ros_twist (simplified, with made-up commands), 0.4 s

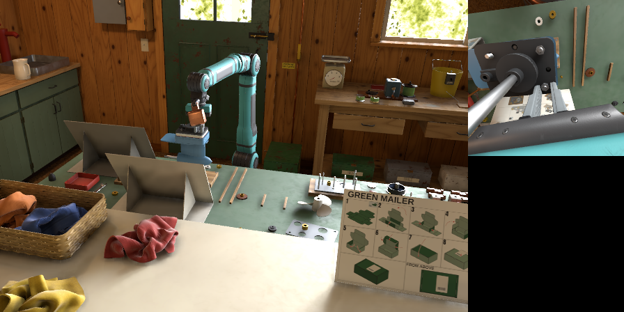R 609 -120 282, 0 0 -100, -12 99 0, 19. Base. Camera 2325 427 967, -89 -20 -41, -22 97 2

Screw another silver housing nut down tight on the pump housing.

twist: {linear: {x: -0.005, y: 0.006, z: 0.000}, angular: {x: 0.00, y: 0.01, z: 2.08}}
gripper: {position: 0.017}
cmd_vel: {linear: {x: 0.000, y: 0.000}, angular: {z: 0.000}}
